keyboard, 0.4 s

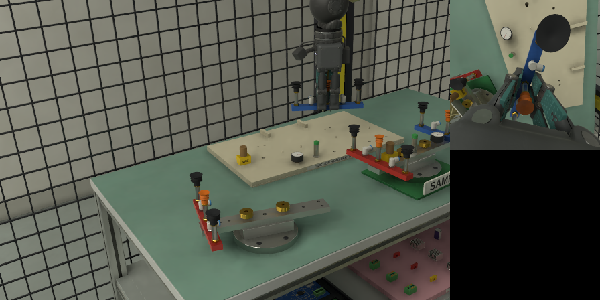R 221 429 1218, 0 100 1, 6 0 100, 19. Base. Camera 570, -3 41 91, 100 7 0

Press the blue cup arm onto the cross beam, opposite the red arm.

> a18 r11 s88 e19 x19
